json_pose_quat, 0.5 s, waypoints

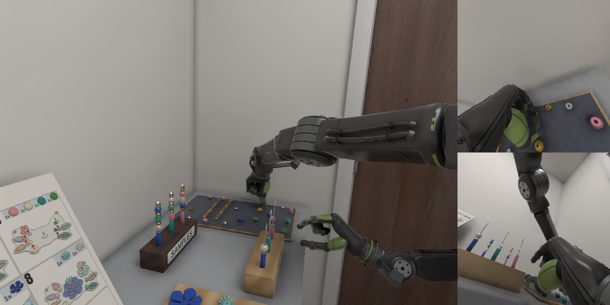R 415 156 59, 69 68 -26, 31 5 95, 15, tips 15 26 125, 15 68 125, 7 43 74, -10 40 66, -22 39 60. L 698 60 19, -1 0 -100, -86 52 0, 1, tips 18 -34 106, 19 -57 108, 6 -43 69, -10 -40 61, -21 -39 55. Base. Camera -19 677 404, 82 -54 -21, -54 -84 3
{"right": {"position": [0.415, 0.156, 0.059], "rotation": [0.182, 0.371, 0.703, 0.580], "gripper": 0.015, "thumb": [0.015, 0.026, 0.125], "index": [0.015, 0.068, 0.125], "middle": [0.007, 0.043, 0.074], "ring": [-0.010, 0.040, 0.066], "little": [-0.022, 0.039, 0.060]}, "left": {"position": [0.698, 0.060, 0.019], "rotation": [0.003, 0.491, -0.871, -0.001], "gripper": 0.001, "thumb": [0.018, -0.034, 0.106], "index": [0.019, -0.057, 0.108], "middle": [0.006, -0.043, 0.069], "ring": [-0.010, -0.040, 0.061], "little": [-0.021, -0.039, 0.055]}, "base": [0.000, 0.000, 0.000]}

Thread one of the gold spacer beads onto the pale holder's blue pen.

{"right": {"index": [0.015, 0.068, 0.126], "little": [-0.021, 0.039, 0.060]}, "left": {"position": [0.697, 0.062, 0.025], "rotation": [0.003, 0.491, -0.871, -0.002], "gripper": 0.000, "thumb": [0.018, -0.037, 0.105], "index": [0.019, -0.053, 0.106], "middle": [0.006, -0.043, 0.065], "ring": [-0.010, -0.041, 0.058], "little": [-0.021, -0.040, 0.052]}}
